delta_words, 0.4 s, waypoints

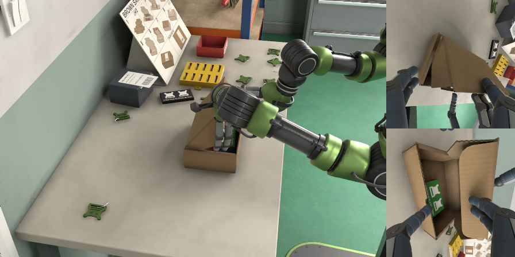R 125 744 1067, -80 58 15, -57 -81 10, 70, tips 0 -44 145, 12 42 147, -12 45 147. L 55 723 991, -12 88 46, -13 -47 87, 120, tips 0 69 145, 12 -68 146, -12 -68 146. Base. Camera 868, -1 60 80, 100 1 0

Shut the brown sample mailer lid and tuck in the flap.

R right 19 down 27 near 3 tipright 2 close 1i500501500m500496500 L right 21 down 16 near 5 tipnear 1 tipleft 1 close 1t500500500i500499501m500502501 B500500500
